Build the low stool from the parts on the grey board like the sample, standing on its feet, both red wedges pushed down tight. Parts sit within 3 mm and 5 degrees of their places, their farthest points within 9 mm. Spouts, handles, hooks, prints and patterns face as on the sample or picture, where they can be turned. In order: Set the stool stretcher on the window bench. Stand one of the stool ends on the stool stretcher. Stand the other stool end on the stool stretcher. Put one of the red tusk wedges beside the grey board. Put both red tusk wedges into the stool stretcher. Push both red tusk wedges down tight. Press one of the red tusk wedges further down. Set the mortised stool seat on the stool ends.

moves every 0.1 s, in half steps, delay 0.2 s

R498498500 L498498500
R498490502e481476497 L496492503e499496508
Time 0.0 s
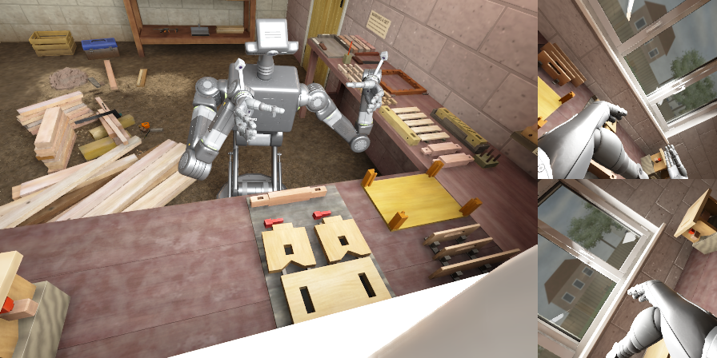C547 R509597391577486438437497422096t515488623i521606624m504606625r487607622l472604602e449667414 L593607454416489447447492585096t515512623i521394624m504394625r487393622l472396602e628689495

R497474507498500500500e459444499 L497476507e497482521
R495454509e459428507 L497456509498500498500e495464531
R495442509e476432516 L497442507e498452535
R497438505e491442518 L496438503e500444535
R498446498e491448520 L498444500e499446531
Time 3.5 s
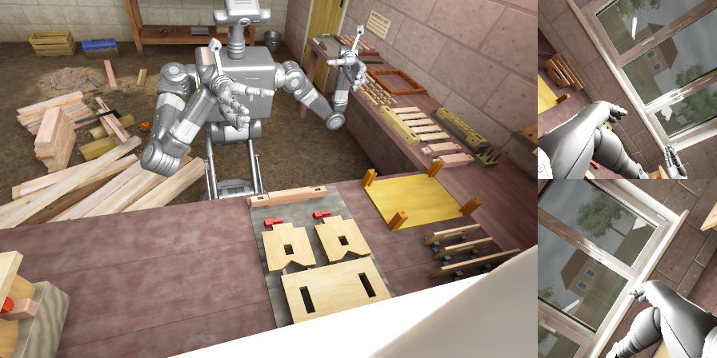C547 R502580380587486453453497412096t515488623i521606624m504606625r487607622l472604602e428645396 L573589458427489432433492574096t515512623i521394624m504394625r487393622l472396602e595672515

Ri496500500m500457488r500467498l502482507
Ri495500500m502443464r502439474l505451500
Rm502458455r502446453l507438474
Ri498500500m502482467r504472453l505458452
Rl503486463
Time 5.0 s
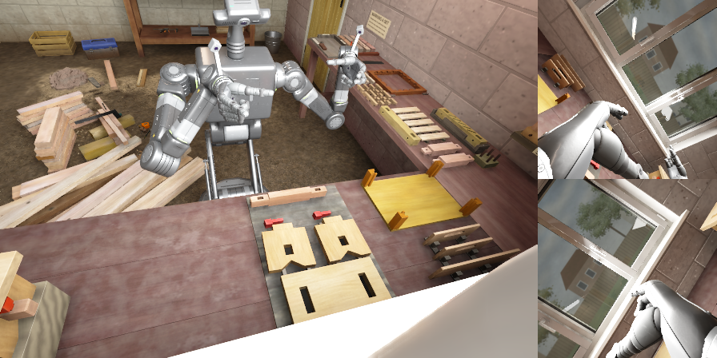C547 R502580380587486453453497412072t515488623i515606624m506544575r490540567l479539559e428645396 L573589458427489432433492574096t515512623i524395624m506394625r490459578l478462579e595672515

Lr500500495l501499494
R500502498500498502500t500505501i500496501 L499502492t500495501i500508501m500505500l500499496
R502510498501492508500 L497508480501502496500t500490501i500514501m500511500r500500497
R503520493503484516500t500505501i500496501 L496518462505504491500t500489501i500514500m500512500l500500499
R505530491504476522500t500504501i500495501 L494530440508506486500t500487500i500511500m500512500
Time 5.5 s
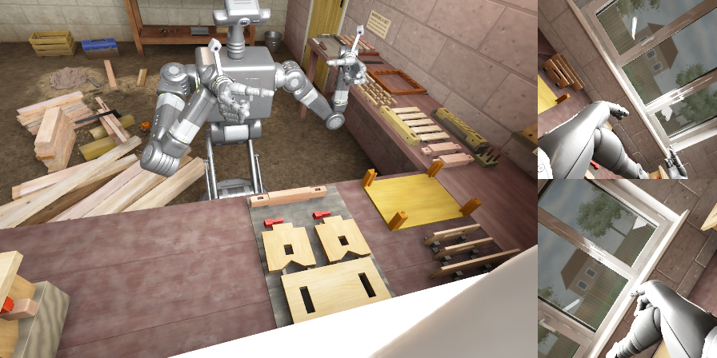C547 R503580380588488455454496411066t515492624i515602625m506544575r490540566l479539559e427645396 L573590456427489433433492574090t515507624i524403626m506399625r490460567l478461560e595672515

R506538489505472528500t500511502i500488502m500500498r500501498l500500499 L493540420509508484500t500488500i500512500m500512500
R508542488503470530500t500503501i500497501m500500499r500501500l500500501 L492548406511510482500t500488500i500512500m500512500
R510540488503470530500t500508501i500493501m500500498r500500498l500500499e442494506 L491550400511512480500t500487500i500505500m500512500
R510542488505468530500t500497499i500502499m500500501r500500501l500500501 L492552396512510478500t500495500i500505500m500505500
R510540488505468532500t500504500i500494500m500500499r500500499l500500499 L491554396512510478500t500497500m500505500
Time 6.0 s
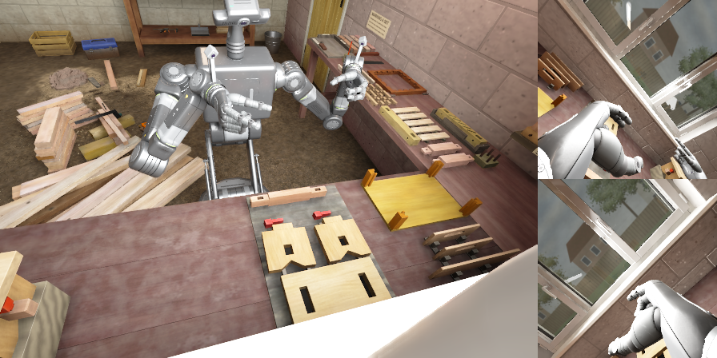C547 R506590379597509475476491403054t515500626i515594627m506544573r490540566l479539559e416647398 L571600438421504438438495578052t515488624i524421625m506419625r490460566l479461560e595672515

R510542488505468532500t500495499i500506499m500500501r500500501l500500501 L489556398512510478500t500497500
R512540488503470530500 L484560405512512476500t500493499i499503499m500504499r500500499l500500499
R512540490503470530500 L477568415513512471500t500499500i499500500m500501500l501500500
R512540490503470530500 L469576426515514467500t499500500i500499500
R512540490501468530500 L462578442514514465500t500501500l500500501
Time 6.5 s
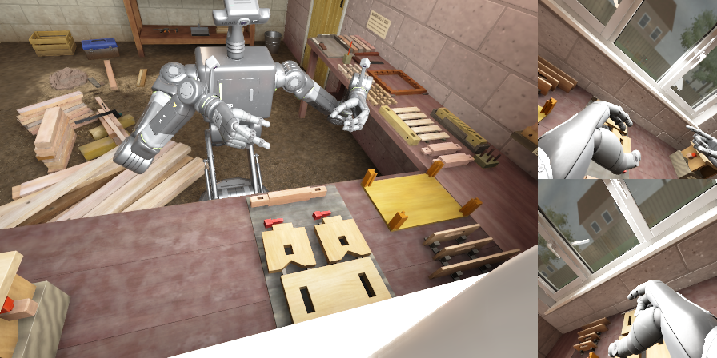C547 R509602377594534501504492400058t515497625i515597626m506544574r490540566l478539560e407643398 L568616415419526448446498584041t515481624i523425625m506425625r490460566l479461559e603663513

R512542490499468531500 L458580454514514465500
R514542489495468529500 L454582465512514463500
R515542491491470530500 L451582474510514464500
R515544493487470529500 L448584482510514464500e509488468
R515542493484470527500 L447584487510514462500e502504461
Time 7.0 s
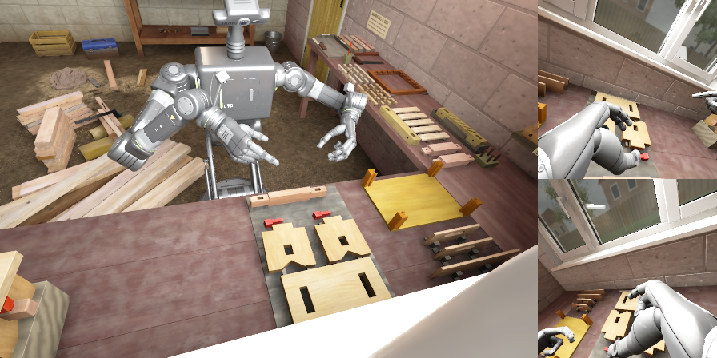C547 R513613375579556523531495405059t515497625i515597626m506544574r490540566l478539560e407639397 L559637404425554462457503590043t515482624i524424625m506424625r490460566l478461560e609653508

R515542493482468525500 L446584493510514462500e495518456
R515540495482468525500 L445584497508512462500
R515540495482470525500 L441586502508512462500
R515540495482470525500 L444582503506512464500
R515540495482470523500 L454578504505510471500
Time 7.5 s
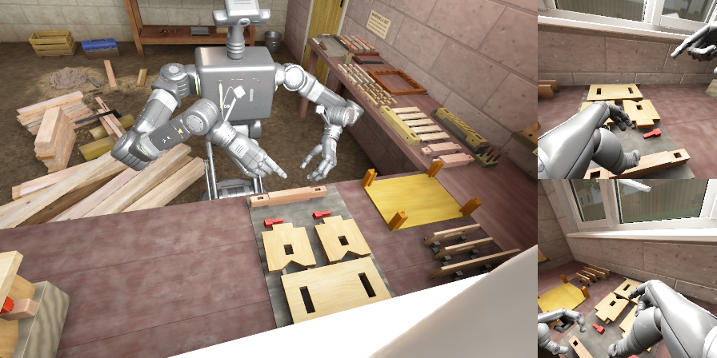C547 R516624374557576532556492418059t515497625i515597626m506544574r490540566l478539560e412636395 L547660402442578475469507595043t515482624i524424625m506424625r490460566l478461560e607657498

R515542495482470523500 L468570503503508479500
R516542497482470525500 L482554503
R518542497480468526500 L492536501
R518542497479468522500 L498516502
R516544497477470520500
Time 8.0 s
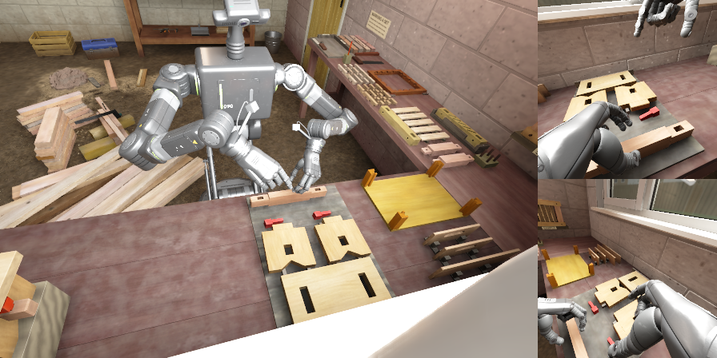C547 R519635372532590531577495436059t515497625i515597626m506544574r490540566l478539560e420633393 L540676403453586480476509597043t515482624i524424625m506424625r490460566l478461560e603664495

R514544498474470517500
R514544500472470513500
R514544500471468509500
R514544500471468507500
R512544500471470507500
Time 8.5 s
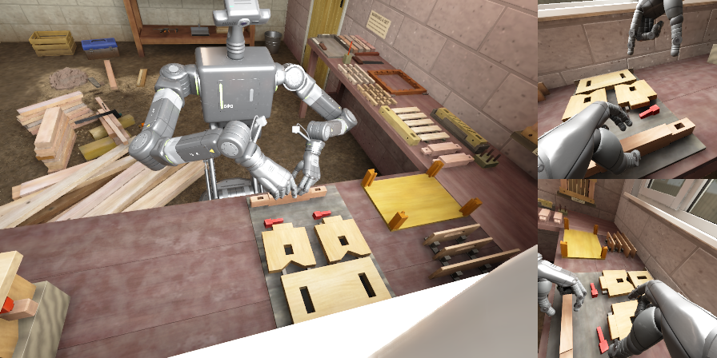C547 R523647371513598516591495459059t515497625i515597626m506544574r490540566l478539560e426634393 L540677403453586480476509597043t515482624i524424625m506424625r490460566l478461560e603664496

R512544500471470507500
R512544502468470505500
R512544500468468505500
R512544500470468505500
R512544498471470507500
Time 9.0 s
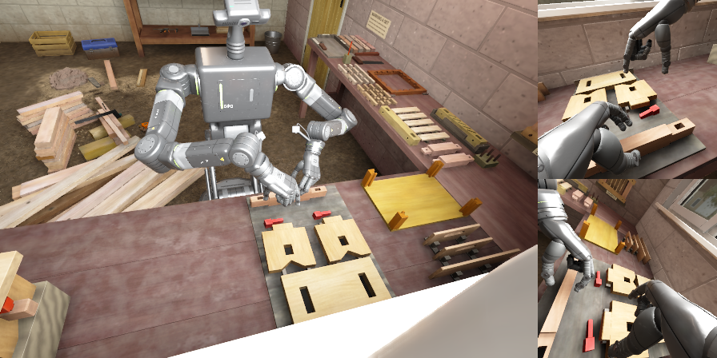C547 R526658370506600494599493486059t515497625i515597626m506544574r490540566l478539560e428637394 L541677403453586480476509597043t515482624i524424625m506424625r490460566l478461560e603664496

R510546500471470507500e503510504
R510546500470470505500e503510504
R508552501472472505500
R506554501478478504500
R502550502488488502500
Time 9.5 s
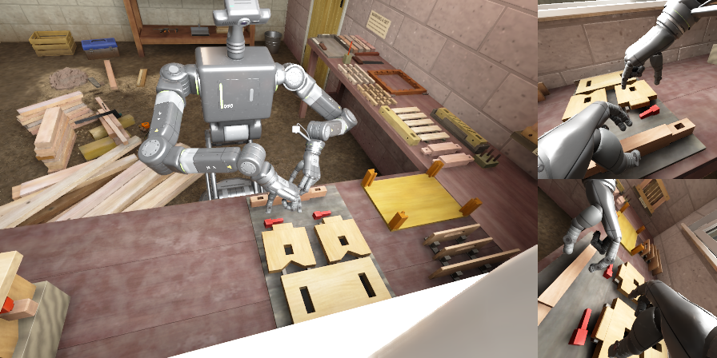C547 R529670369505596471599498512059t515497625i515597626m506544574r490540566l478539560e430640395 L540676403453586480476509597043t515482624i524424625m506424625r490460566l478461560e603664496

R500536502
hold
hold
hold
hold
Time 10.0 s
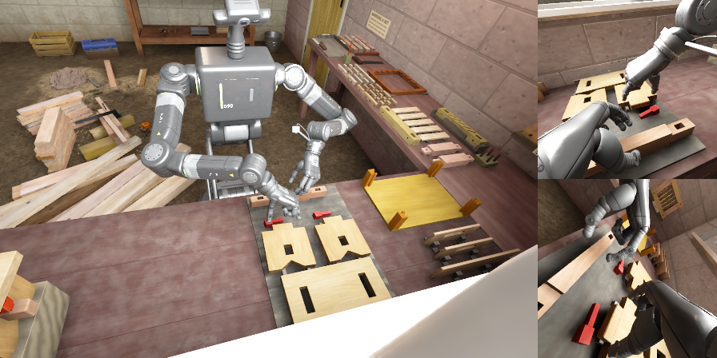C547 R530678368506594467598500517059t515497625i515597626m506544574r490540566l478539560e430644396 L540677403453586480476509597043t515482624i524424625m506424625r490460566l478461560e603664496

R498498500
L496496501
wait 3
R498508498 L495510497
R497520494 L493524493
R499530492500498500500 L491532493
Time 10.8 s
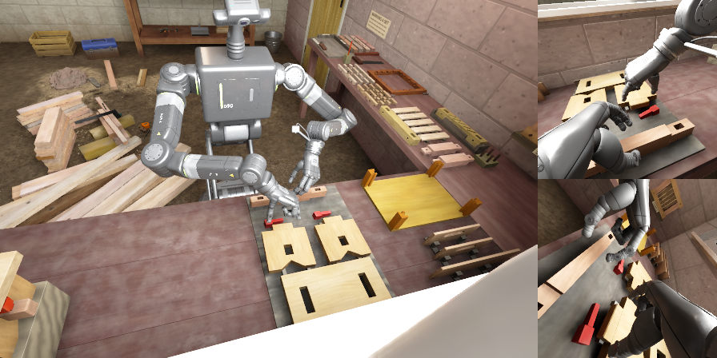C547 R530678368506594467598500517059t515497625i515597626m506544574r490540566l478539560e430644396 L540677403453586480476509597043t515482624i524424625m506424625r490460566l478461560e602665495

R499530492 L491532495
R499528494 L491528497500498498500
R497526496t500501500i500498500 L494524499t500498500i500502500m500503500
R497524496t500503500i500496500 L494516501t500496500i500505500m500505500
R498520498 L496506501500500500500m501505500
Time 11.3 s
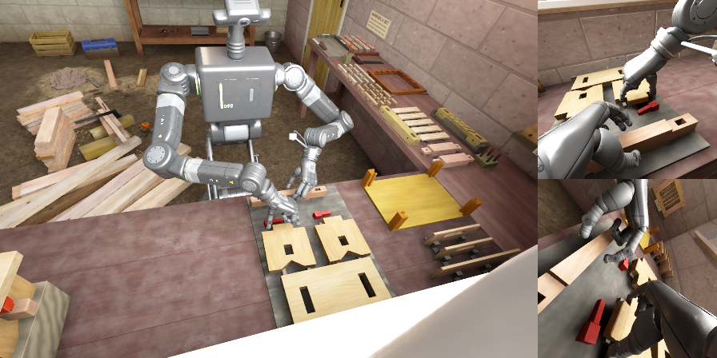C547 R530685366506594467598500518058t515497625i515597626m506544574r490540566l478539560e430648397 L539684401454586480475509596042t515482624i524424625m506425625r490460566l478461560e599669496

R498512498t500503500i500496500 Lt500496500i500505500m501505500
Rt499503500i499496500 Lt500497500i500504500m500505500
Lt500497500i500504500m500505500
Rt500503500i500497500 Lt500497500i500504500m500505500
Ri500497500 Lt500497500i500504500m500505500
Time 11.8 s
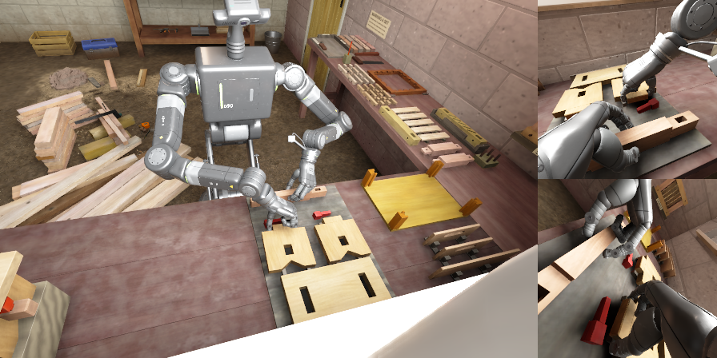C547 R530689366506594467598500518050t515502625i515590626m506544574r490540566l478539560e430649398 L538686401454586480475509596028t515476624i524432625m506433625r490460566l478461560e599669497

Rt500502500i500497500 Lt500497500i500504500m500501500
Rt500502500i500497500 Lt500501500i500505500
Rt500502500i500497500 Lt500498500i500501500m500503499
Rt500498500i500501500 Lt500491498i499503499m500506498r500499499l501500498
Rt500505500i501494500m500500499r500500499l501500499 Lt501484496i499506498m499508497r500500497l501500497
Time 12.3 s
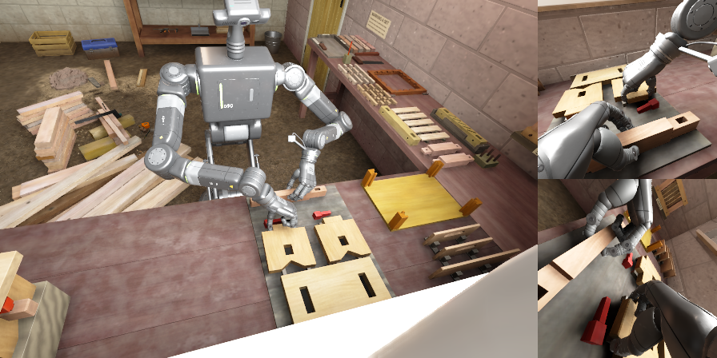C547 R530689366506594467598500518046t515504625i515587626m506544574r490540566l478539560e430649398 L538685401454586480475509596024t515475624i524436626m507436625r490460566l478461560e599669497

Rt500512500i501487500m500500497r500500497l501500497 Lt501483495i499507497m499508496
Rt501517500i501483499 Lt501483496i499508498m499509497r500500497l501500497
Rm500500497r500500497l501500497 Li499508498r500500497
Rt501518499i501483498m500500497r500500497l501500497 Lr500500497l500500498
Rm500500497r500500497 Lr500500497l500500498
R496494503m501500497r500500497l500500498
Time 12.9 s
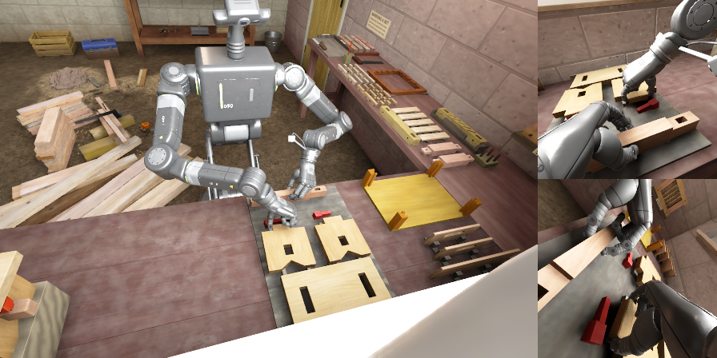C547 R530689366506594467598500518044t515505625i515585626m506544570r490540563l479539556e430649398 L538685401454586480475509596021t515473624i524436625m506437625r490460561l479461555e599669497

Rm501500497r500500497l500500498 Lr500499497l500499498
hold
Rm500500497r500501498l500501498
Lr499499499l500499499
hold
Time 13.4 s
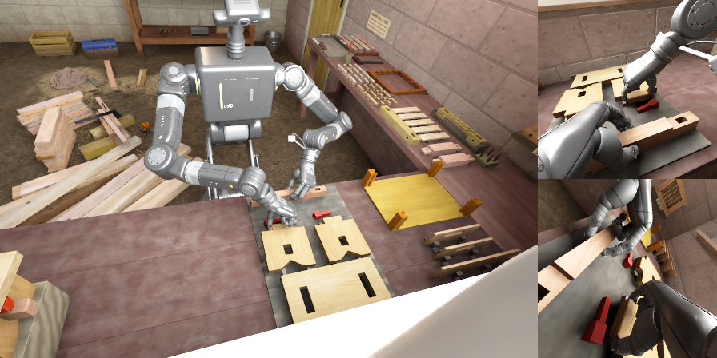C547 R530688366506594467598500518044t515505625i515585625m507544566r490540559l479539553e430649398 L538685401454586480475509596021t515473624i524436625m506437626r491459557l479460553e599669496

R498488500t500517499m500501499r499501499l500501499
R500472498 Lr500498499l500499499
R501448494
R500428490i501484499r500501499l500501500
R501414482
